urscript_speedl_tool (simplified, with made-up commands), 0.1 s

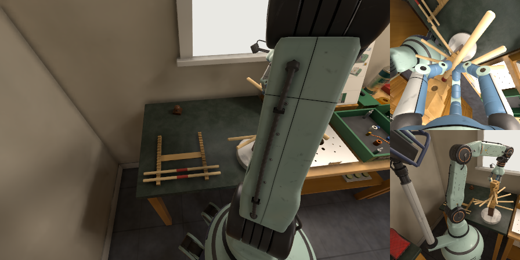R 249 359 458, -14 96 -23, 85 24 47, 5, tips 0 -15 145, 6 6 142, -5 6 143. Base. Head -52 51. Camera 682, 0 78 63, 100 0 0

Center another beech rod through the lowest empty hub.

speedl(in_tool([-0.034, -0.003, 0.004, 0.00, 0.00, 0.00]), a=5)
rq_move(255)
set_thumb([0.000, 0.000, 0.000])
set_index([0.000, 0.000, 0.000])
set_middle([0.000, 0.000, 0.000])
set_base([0.000, 0.000, 0.00])
set_head([0.00, 0.00])
